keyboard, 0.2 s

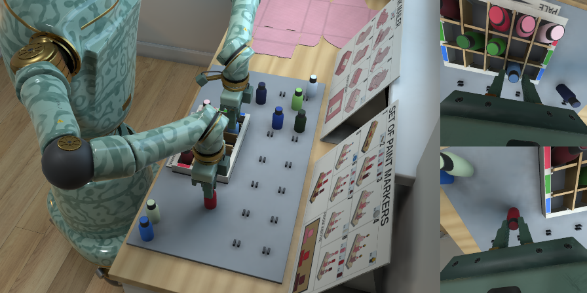R -32 905 698, 0 100 0, 28 0 96, 20. L 29 901 931, -1 100 0, 28 0 96, 36. Base. Camera 983, -1 74 68, 100 1 0

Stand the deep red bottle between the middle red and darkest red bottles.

R> r27 w3 x4 L> d4 r16 w2
